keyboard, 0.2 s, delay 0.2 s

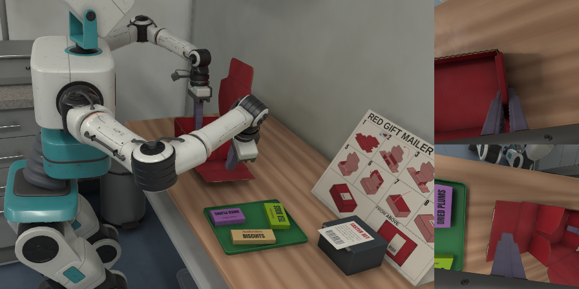R 103 645 1144, -9 87 49, -29 -49 82, 0. L 1 720 1509, 5 99 -14, -28 15 95, 9. Base. Camera 748, 5 45 89, 100 -10 0

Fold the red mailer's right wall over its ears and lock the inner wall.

R> f25 w3 k1 j1 L> x4
